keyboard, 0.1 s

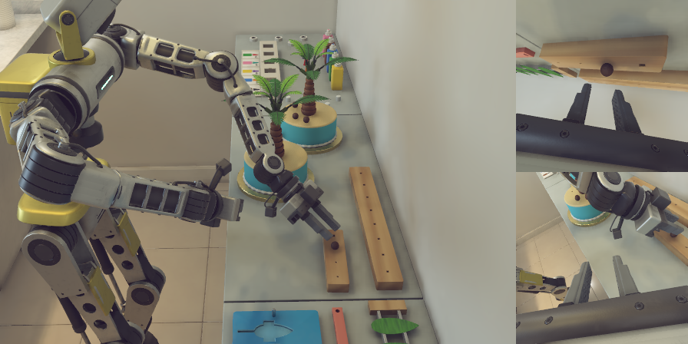R -71 810 1134, 30 57 76, 93 0 -37, 32. L 163 923 1188, 70 57 -42, 52 0 86, 32. Base. Camera 1001, -1 54 84, 100 1 0

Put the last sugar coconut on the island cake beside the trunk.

L> d1 f3 s1
